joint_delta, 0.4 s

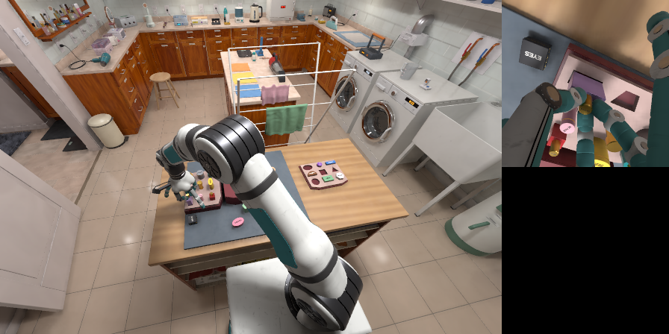R joints -38 41 90 0 48 66, 528 363 110, 0 0 -100, 88 -48 0, 9, tips 0 -12 146, 90 -29 145, 8 10 146, -7 10 146, -89 -29 145. Torso joints 756. Base. Camera 19 175 839, 64 -13 -76, -19 -98 0

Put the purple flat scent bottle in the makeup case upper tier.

R500508499500493500491t500516490i500500500m491489492r508489492l500500500 B500500500
